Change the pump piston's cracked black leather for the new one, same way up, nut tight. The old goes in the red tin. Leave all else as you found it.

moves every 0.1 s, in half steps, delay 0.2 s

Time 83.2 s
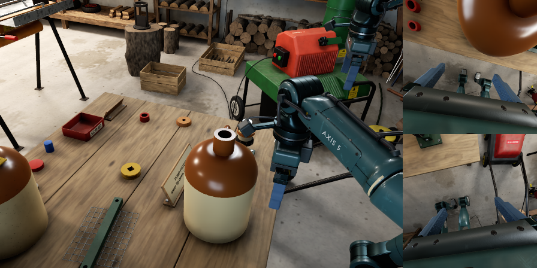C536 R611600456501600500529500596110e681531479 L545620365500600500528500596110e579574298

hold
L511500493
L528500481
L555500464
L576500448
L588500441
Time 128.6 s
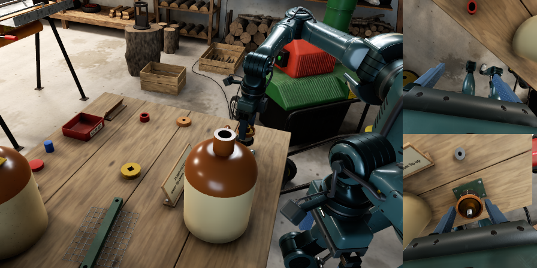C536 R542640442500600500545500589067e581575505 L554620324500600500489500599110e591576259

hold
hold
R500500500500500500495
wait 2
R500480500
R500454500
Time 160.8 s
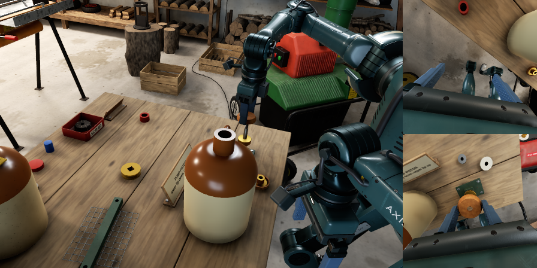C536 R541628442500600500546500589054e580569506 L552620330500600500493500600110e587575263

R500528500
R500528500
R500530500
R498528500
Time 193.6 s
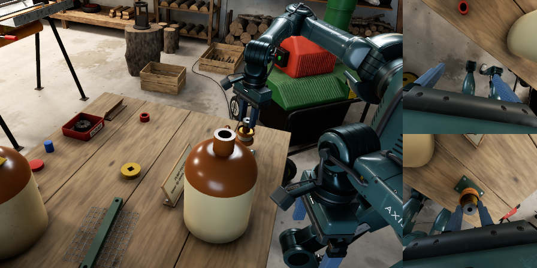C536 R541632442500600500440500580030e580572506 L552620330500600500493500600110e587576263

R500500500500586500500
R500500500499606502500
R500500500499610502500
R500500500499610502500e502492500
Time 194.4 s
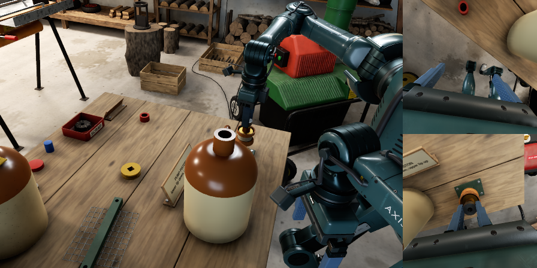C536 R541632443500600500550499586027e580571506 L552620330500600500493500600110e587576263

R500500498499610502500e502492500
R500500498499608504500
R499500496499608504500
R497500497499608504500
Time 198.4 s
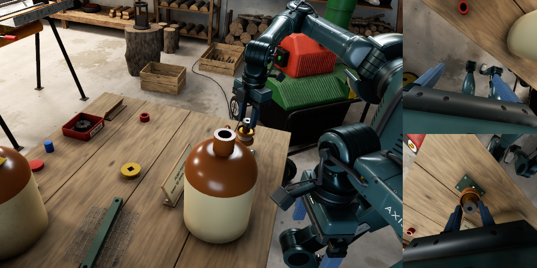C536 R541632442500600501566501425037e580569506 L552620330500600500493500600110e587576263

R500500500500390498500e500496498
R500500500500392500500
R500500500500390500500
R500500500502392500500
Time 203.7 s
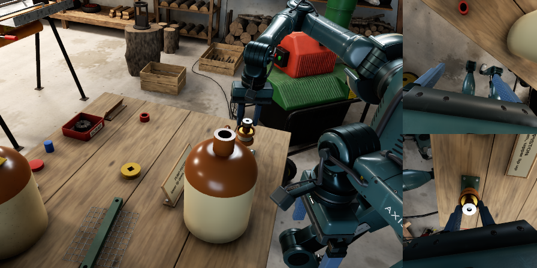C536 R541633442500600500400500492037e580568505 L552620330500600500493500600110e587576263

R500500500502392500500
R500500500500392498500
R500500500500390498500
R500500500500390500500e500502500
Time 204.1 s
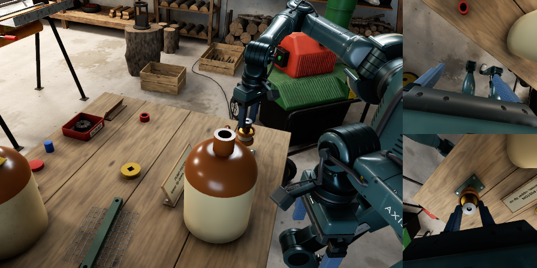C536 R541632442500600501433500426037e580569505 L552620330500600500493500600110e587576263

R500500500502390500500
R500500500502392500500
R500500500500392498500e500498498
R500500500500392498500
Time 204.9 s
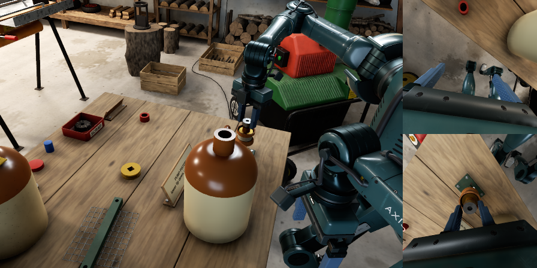C536 R541632442500600500574500432037e580570506 L552620330500600500493500600110e587576263

R500500500500392498500
R500500500500390498500
R500500500502390500500
R500500500502392500500e500500500
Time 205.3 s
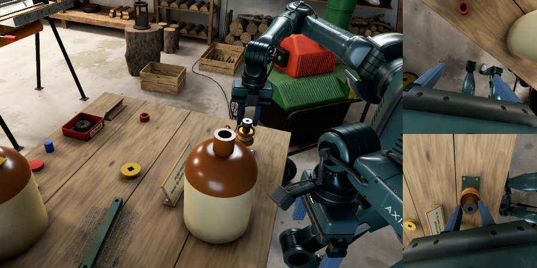C536 R541632442500600500600500502037e580570506 L552620330500600500493500600110e587576263

R500500500500392500500
R500500500500392498500
R500500500501392498500e498500499
R500500500501392498500
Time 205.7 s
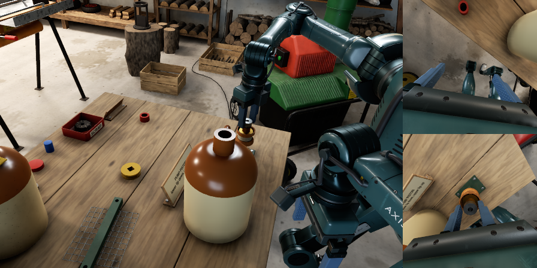C536 R541632442500600500569500572037e580571506 L552620330500600501493499600110e587576263

R500500500500390500500
R500500500500390500500
R500500500502392500500e500496500
R500500500501398498481
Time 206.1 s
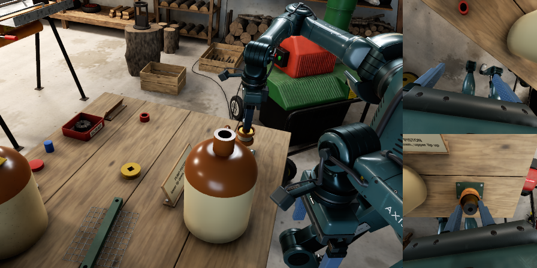C536 R541632442500600500499500600037e580572506 L552620329500600500493500600110e587576263

R500500500500440498500
R500500500500490500500
R500500500500546502500
R500500500500586502500
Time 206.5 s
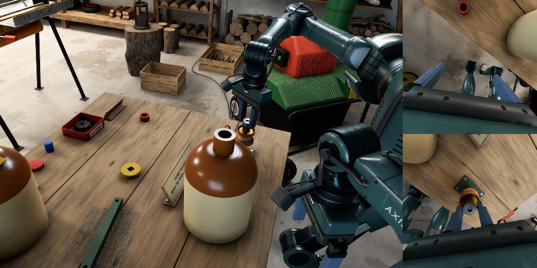C536 R541632442500600500439500579029e580572506 L552620330500600500493500600110e587576263

R500500500500606502500
R500500500500610502500e500496500
R500500500500608502500
R500500500500610502500e500492498
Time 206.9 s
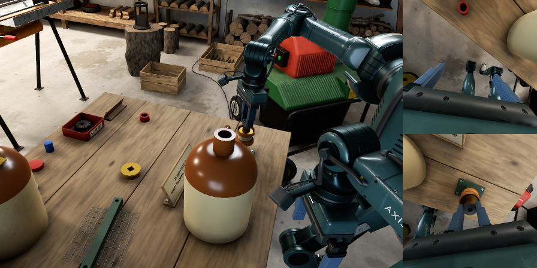C536 R541632442500600500485500599027e580572506 L552620330500600500493500600110e587576263

R500500498500608502500
R500500498500610502500
R500500498501610504500
R500500498501608504500e500494498
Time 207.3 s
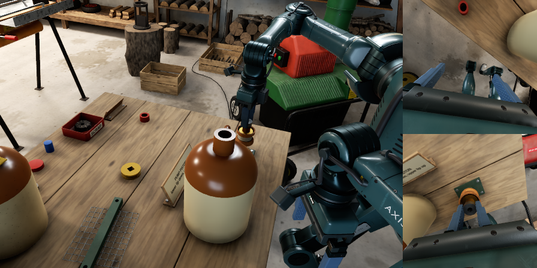C536 R541633443501600500558499582027e580571506 L552620330500600500493500600110e587576263

R500500498500608502500
R499500496499610502500
R497500497499610504500e500496498
R497500497499610504500
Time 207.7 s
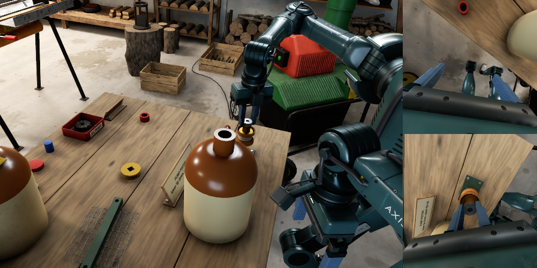C536 R541633443501600500598499518027e580571506 L552620330500600500493500600110e587576263

R497500497501608504500
R497500497501608504500
R495500497501608504500e500492500
R495500497501610504500
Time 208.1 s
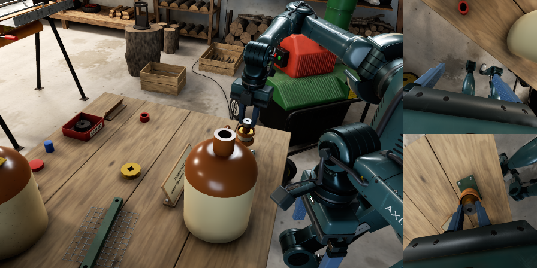C536 R541633443501600500582499443027e580570506 L552620330500600500493500600110e587576263

R496500499501608504500
R496500499501610506500
R496500499501610506500e499492496
R496500499501610504500
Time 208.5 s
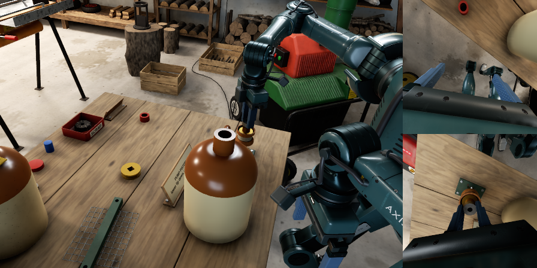C536 R542633443502600500519499402027e580570506 L552620330500600500493500600110e587576263

R494500500501610504500
R494500501501608504500
R496500501501608504500e500494498
R496500501501610504500
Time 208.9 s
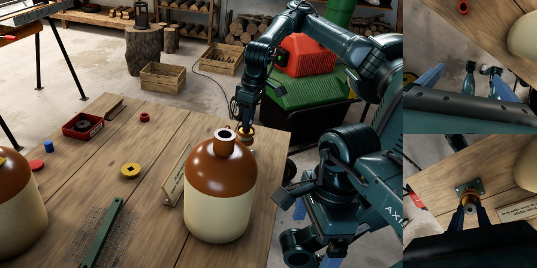C536 R542633442501600500444500417027e580569506 L552620330500600500493500600110e587576263

R496500501500610502500
R496500501500602502500
R497500503500568502500
hold
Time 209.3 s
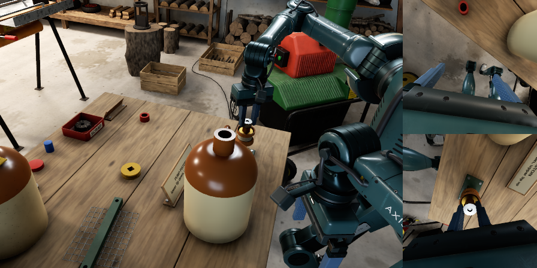C536 R541633442501600500402501479027e580569505 L552620330500600500493500600110e587576263

hold
hold
R497500503502494501510
R499500502502482501500
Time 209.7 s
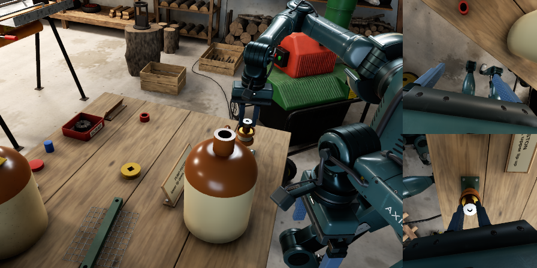C536 R541633442501600500400501509027e580569505 L552620329500600501493499600110e587576263

R498500500500448502500e502494500
R500500500500414500500
R500500500500394500500
R500500500502392500500
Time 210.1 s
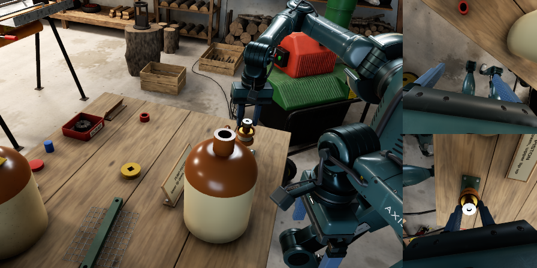C536 R541633442500600500401500484037e580568505 L552620330500600500493500600110e587576263

R500500500502390500500e500502502
R500500500500392498500
R500500500500390498500
R500500500500392500500e500500498
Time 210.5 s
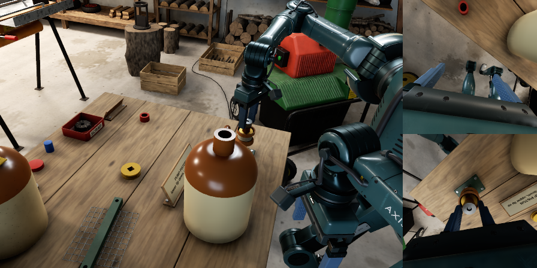C536 R541633442500600500440500420037e580569505 L552620330500600500493500600110e587576263

R500500500502392500500
R500500500502390500500
R500500500500392498500
R500500500500392498500e500500500
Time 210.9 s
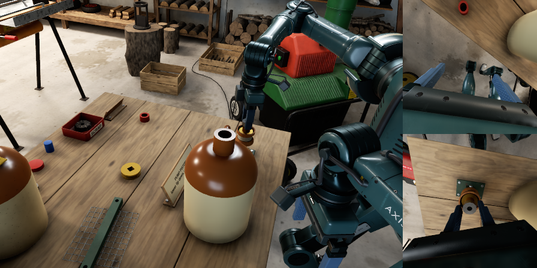C536 R541633442500600501514501401037e580569505 L552620330500600500493500600110e587576263

R500500500500390500500
R500500500502390500500
R500500500502392500500
R500500500501392498500e500502502
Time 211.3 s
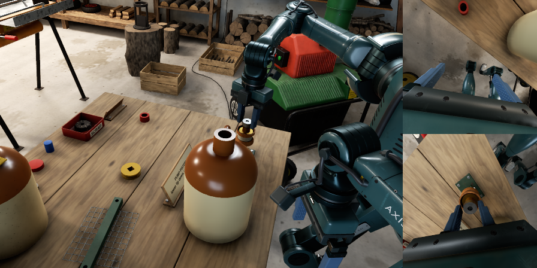C536 R541633442500600500580500439037e580570506 L552620330500600500493500600110e587576263

R500500500500392498500
R500500500500392498500
R500500500500390498500e500500500
R500500500500392500500
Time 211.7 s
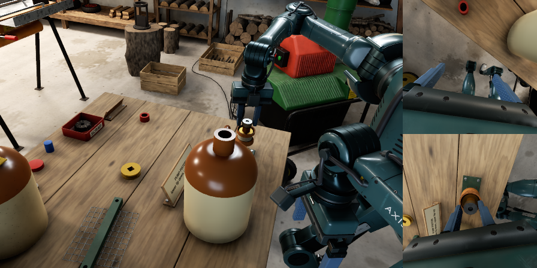C536 R541633442500600500599500512037e580571506 L552620330500600500493499600110e587576263

R500500500500392500500
R500500500502390500500
R500500500502392500500e497498497
R500500498501392498500
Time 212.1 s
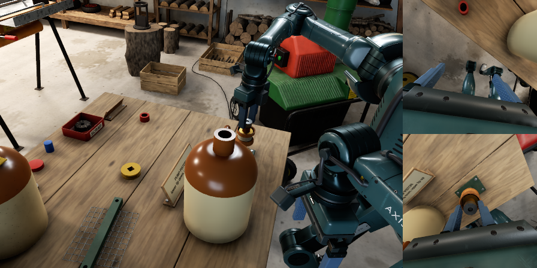C536 R541633443500600500562500578037e580572506 L552620330500600500493500600110e587576263

R500500500500390498500
R500500500500392498500
R500500500500392500500e500498498
R500500500502400500481
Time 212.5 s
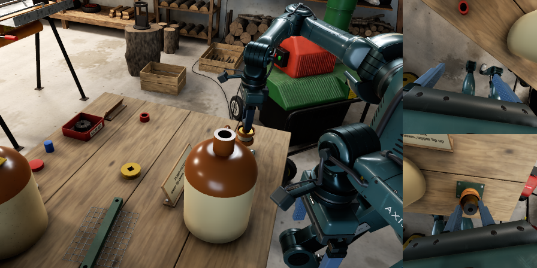C536 R541633442500600500489500599037e580572506 L552620330500600500493500600110e587576263

R500500500502440500500
R500500500500492500500
R500500502500546500500
R500500502500586502500
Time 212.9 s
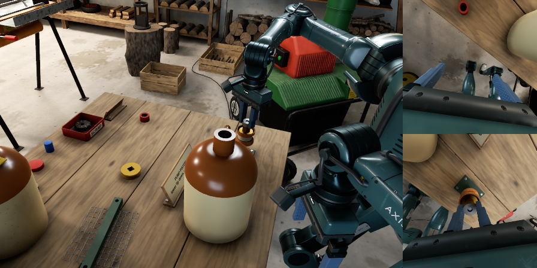C536 R541633442500600500439500579028e580572506 L552620330500600500493500600110e587576263

R500500500499604502500e502498501
R500500500499608502500
R500500500499608502500
R500500500499608502500e502494500
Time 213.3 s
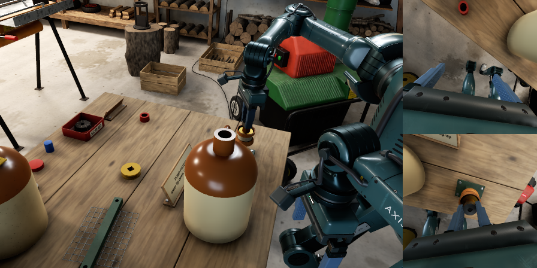C536 R541633442500600500493500600027e580572506 L552620330500600500493500600110e587576263

R500500498499608502500
R500500498499608502500
R500500498499606502500
R500500498499610502500e502494500
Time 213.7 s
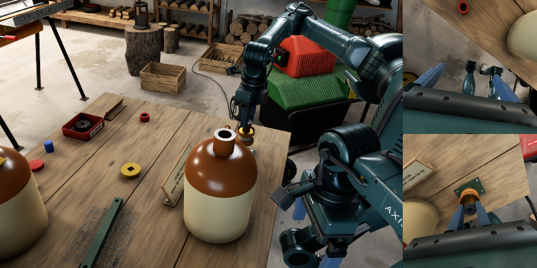C536 R541633443501600500565499576027e580571506 L552620330500600500493500600110e587576263

R499500496499608504500
R499500496501608504500
R499500496501608504500
R497500497499608504500
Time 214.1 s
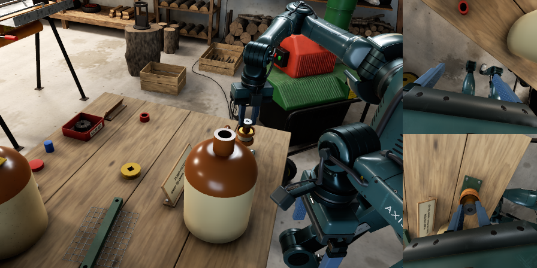C536 R541633443501600500600499509027e580571506 L552620330500600500493500600110e587576263

R497500497499608504500e502494501
R497500497499606504500
R495500497499608504500
R495500497501608504500
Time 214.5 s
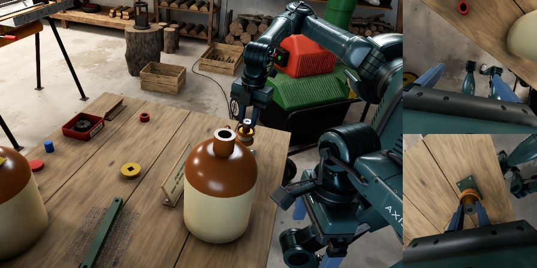C536 R542633443502600500578499438027e580571506 L552620330500600500493500600110e587576263

R495500497501608504500e500496500
R495500497501606506500
R494500500501590506500
R494500500501570504500e500494498
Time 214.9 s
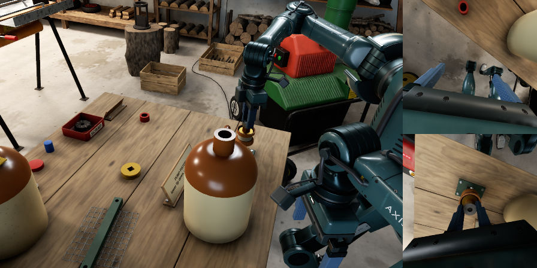C536 R542633443502600500513499401027e580570506 L552620330500600500493500600110e587576263

R494500500501560504500
R494500500501556504500
R496500501500538502500
hold
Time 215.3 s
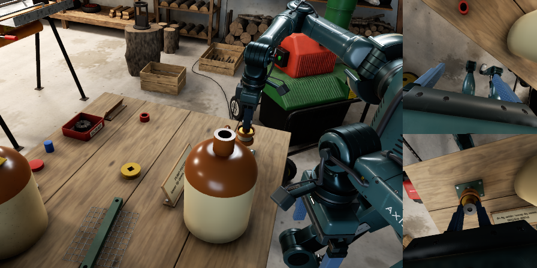C536 R541633442500600500464500407028e580569505 L552620330500600500493500600110e587576263

hold
R498500499500504500510
hold
hold
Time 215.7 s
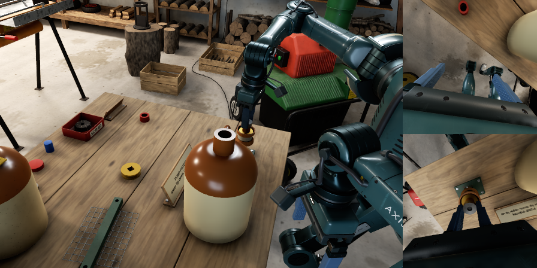C536 R541633443500600500454500411029e580569506 L552620330500600500493500600110e587576263

hold
R500498500500500500503
R500486500
R502470500500500500508
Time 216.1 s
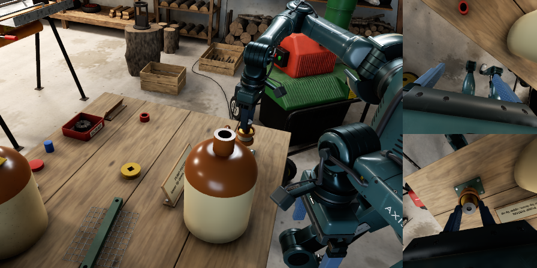C536 R541633442500600500453500412042e580569505 L552620330500600500493500600110e587576263

R506450499
R510436498500500500510
R523436492
R536446487500500500512e511478501
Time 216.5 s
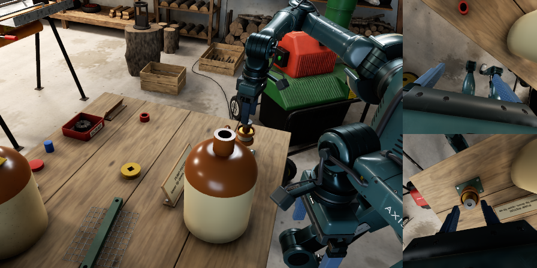C536 R542625442500600500453500412054e581568506 L552620330500600500493500600110e587576263

R549458483e513476501
R553464481500500500507
R546476484
R531486490
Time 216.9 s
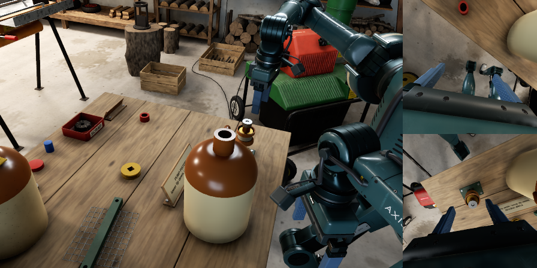C536 R550615439500600500453500412074e583563506 L552620330500600500493500600110e587576263

R515494494
R505498497
hold
R500500500
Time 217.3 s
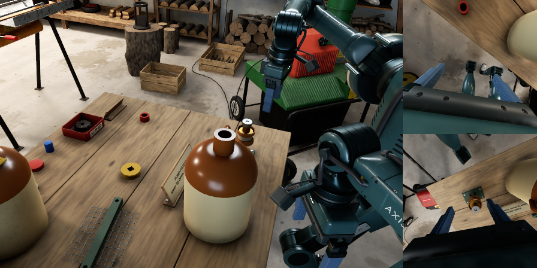C536 R555612438500600500453500412075e584562506 L552620330500600500493500600110e587576263

hold
hold
hold
hold
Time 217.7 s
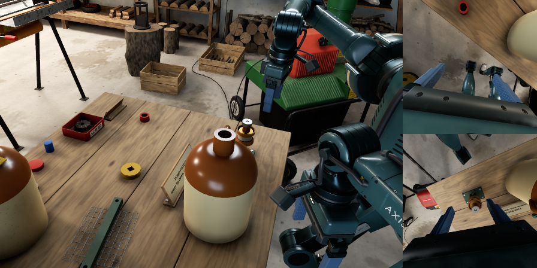C536 R555612437500600500453500412075e584562506 L552620330500600500493500600110e587576263

hold
hold
hold
hold
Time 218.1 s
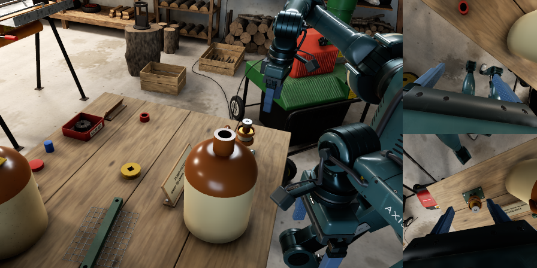C536 R555612437500600500453500412075e584562506 L552620330500600500493500600110e587576263

done
